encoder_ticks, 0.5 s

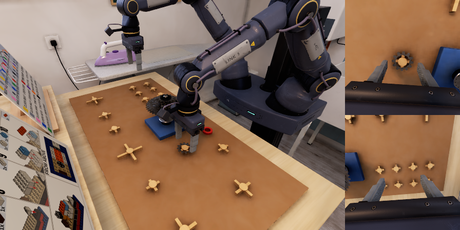R joints 8 34 7 65 -25 82 3, 556 -312 192, -1 -1 -100, 0 -100 1, 80. L joints -22 54 -15 71 -8 61 17, 577 91 54, 0 0 -100, 0 -100 0, 67. Torso joints 508. Base. Camera 879 460 482, -46 -68 -56, -83 56 0
2134,2432,2133,2793,1760,2976,2080,80,1793,2666,1873,2851,1953,2743,2245,67,508,0,0,2048

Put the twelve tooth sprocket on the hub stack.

2130,2433,2133,2793,1759,2977,2084,80,1793,2666,1873,2851,1953,2743,2245,67,508,0,0,2048
